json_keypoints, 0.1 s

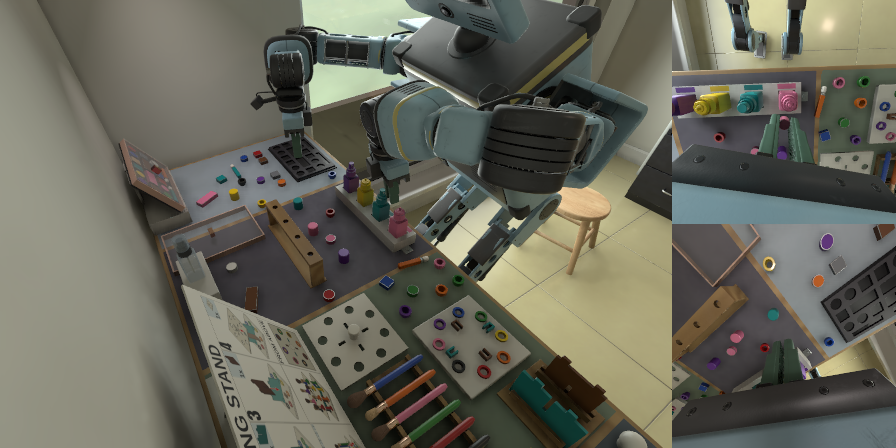R 480 -179 171, 0 0 -100, -34 -94 0, 4. L 346 71 150, -17 2 -99, 17 99 0, 14. Base. Camera 728 602 666, -30 -67 -68, -90 43 -3
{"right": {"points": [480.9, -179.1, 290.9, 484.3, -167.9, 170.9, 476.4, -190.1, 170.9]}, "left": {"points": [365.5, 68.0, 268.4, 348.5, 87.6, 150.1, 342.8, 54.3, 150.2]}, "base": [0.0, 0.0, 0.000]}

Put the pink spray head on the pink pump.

{"right": {"points": [480.9, -178.8, 290.9, 484.9, -166.2, 170.8, 475.8, -191.4, 170.9]}, "left": {"points": [348.8, 77.5, 261.3, 330.7, 94.5, 143.1, 326.0, 66.8, 143.1]}}
